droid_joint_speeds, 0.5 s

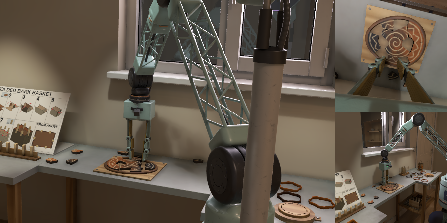R joints 49 40 99 0 40 -144, 544 -602 41, 0 0 -100, 100 8 0, 45. Torso joints 17. Base. Camera -63 946 586, 29 -93 -21, -95 -31 5

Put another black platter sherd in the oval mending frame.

[0.00, 0.00, 0.00, 0.00, 0.01, 0.00, 0.66, 0.000, 0.000, 0.000, 0.000]
